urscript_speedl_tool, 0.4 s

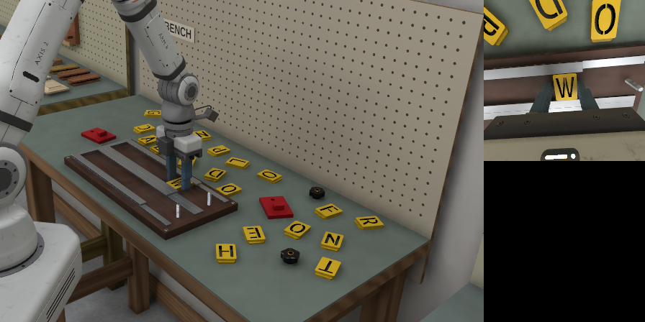R -111 617 1160, 1 100 1, 67 0 -74, 43. Base. Camera 651, 2 43 90, 100 -6 0

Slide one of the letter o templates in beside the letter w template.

speedl(in_tool([0.091, 0.063, -0.042, 0.00, 0.00, 0.02]), a=5)
rq_move(144)
set_base([0.000, 0.000, 0.000])
